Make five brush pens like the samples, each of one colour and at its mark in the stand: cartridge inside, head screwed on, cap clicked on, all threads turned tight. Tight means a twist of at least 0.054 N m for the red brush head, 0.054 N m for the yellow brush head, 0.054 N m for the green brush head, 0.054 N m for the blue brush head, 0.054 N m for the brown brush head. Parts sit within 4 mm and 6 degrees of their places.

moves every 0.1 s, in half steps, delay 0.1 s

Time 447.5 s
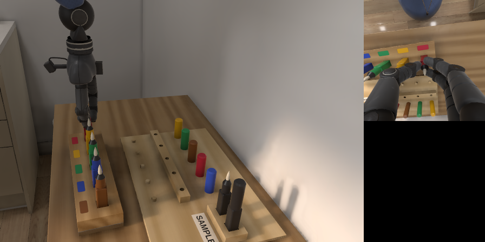C528 R440605438500600500484500599003t500483677i515507676m485510677e453473340

R498498502500540502500
R498498502500554500500e506514496
R498498502500556500500t500504498i500499499m500493497
R498498504500542500500t500506497m500488495
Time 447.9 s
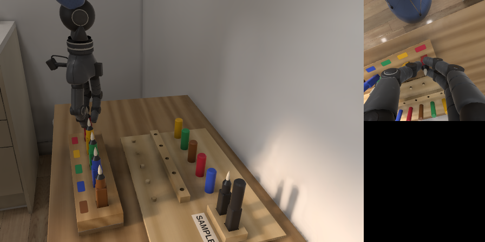C528 R439605438499600500519500598002t500484678i515505675m485512677e455475339

Rt500508496i500502499m500486494
R498498502t500511495i500504500
Rt500514494i500506500m500485493
Rt500514494i500507502m500486494
Rt500507498i500503501m500493498
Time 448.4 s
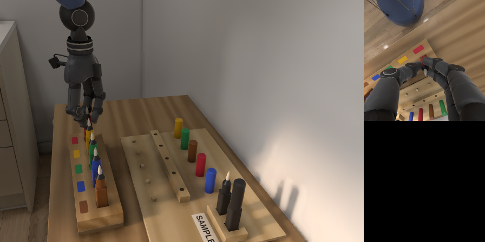C528 R439606438500600500527500596002t500484677i515505674m485512677e455476339

Rt500499500i500499500m500499500
Rt500497501i500501500m500501500
Rt500496500i500502500m500502499
Rt500496500i500504501m500503500
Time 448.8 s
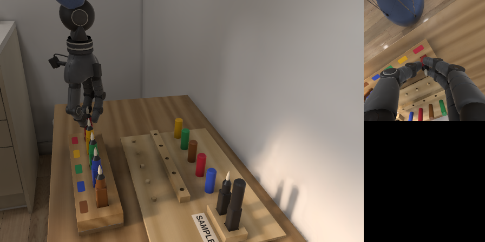C528 R439605438500600500527500596005t500482677i515505674m485515678e455476339

Rt500492500i500514502m500508500
Rt500491499i500520503m500513500
Ri500524503m500513500
Ri500512502m500506500
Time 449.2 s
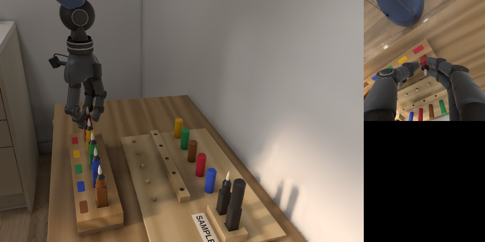C528 R439605438499600500527500596026t500474677i515520676m485525678e455476339

Ri500503501m500500501
Rm500498500
Rm500498500
hold
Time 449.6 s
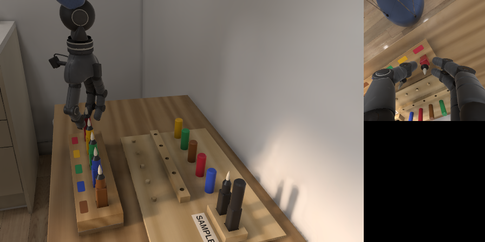C528 R439605438499600500527500596034t500472676i515528678m485528678e455476339

hold
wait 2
R498488502
R498472502
R498444502
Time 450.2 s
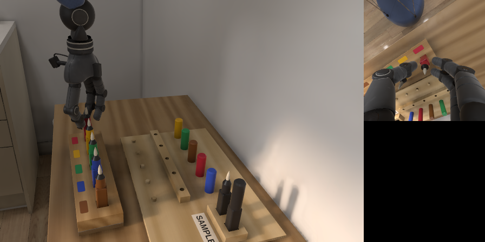C528 R439604438499600500527500596033t500472676i515527678m485527678e454475339

R498414502e473446484
R521412509498502500500e473446490
R557432524e482468505
R586464535500502500500e495492520
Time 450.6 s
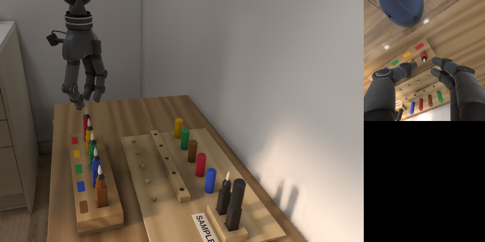C528 R441589439500600500528500596033t500472676i515527678m485527678e450466336

R600490538500502500500e506508530
R602508538e512518541
R600518540500502498500e513526547
R600526538500504496500e513530551
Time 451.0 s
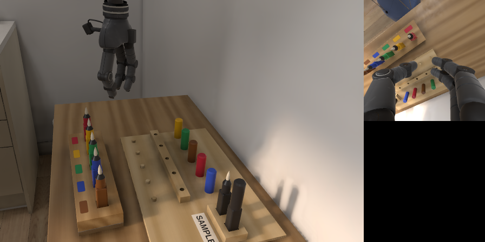C528 R462586447498600500529501596033t500472676i515527678m485527678e450466343

R600532538e515536555
R596540538500502498500e517542557
R590546534500502498500e517546557
R578552531500502496500e515548553
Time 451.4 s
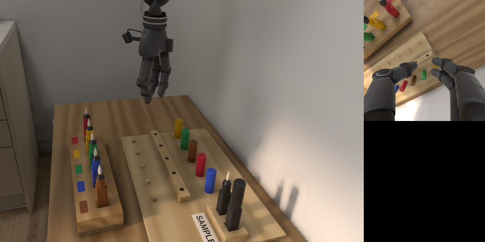C528 R487594456498600500531501595033t500472676i515527678m485527678e453475358

R565556526500502496500
R545550519
R525540512
R512530507
